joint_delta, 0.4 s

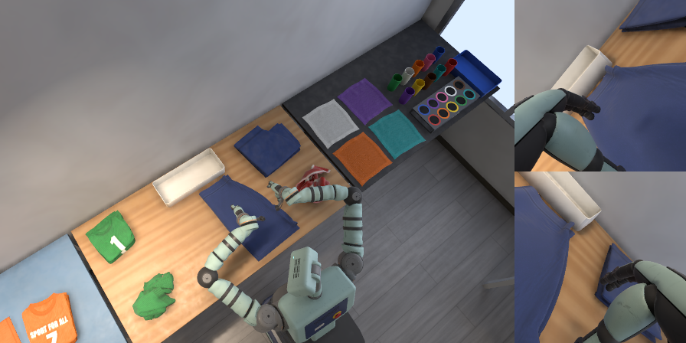R joints 123 65 -79 104 103 -92 96, 622 -124 930, 0 0 -100, 100 3 0, 81, tips 13 -11 103, 18 89 104, 4 89 105. L joints 110 55 -64 104 99 -109 109, 617 83 908, 1 0 -100, -100 -2 -1, 81, tips 13 10 103, 18 -89 104, 3 -89 105. Torso joints 82. Base. Camera 185 354 2662, 31 -25 -92, -52 -85 5

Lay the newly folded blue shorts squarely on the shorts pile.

R500499500500500500501500t500500500m500500500 L500501500500500500500500t500500500i500500500m500500500 B498464560
